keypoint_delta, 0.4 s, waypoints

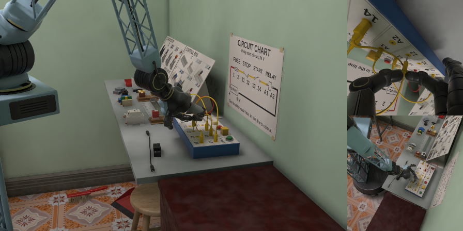R 68 466 1264, 51 69 52, -82 20 53, 3, tips 0 -16 159, 30 95 176, 0 10 160, -30 94 176. Camera 565, 0 34 94, 100 0 0

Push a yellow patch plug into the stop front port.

R501505501496501502504499498t500516488i500500500m500479486r500500500
